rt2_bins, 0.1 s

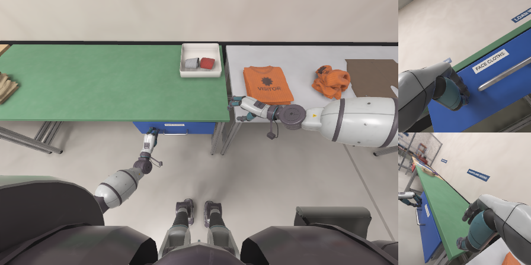R 515 -185 944, 32 35 -88, 59 65 47, 50, tips 22 23 153, 30 93 154, 6 94 154. L 542 293 686, 86 -8 -49, -49 4 -87, 0, tips 21 -49 152, 30 -64 154, 6 -62 154. Base. Head 0 63. Camera 110 0 1514, 46 0 -89, 0 -100 0

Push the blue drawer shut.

0 128 128 128 128 128 128 148 128 128 128 128 128 128 128 128 128 130 128 128 128 128 128 255 128 128 128 128 128 128 128 128 128 128 128 128 128 128
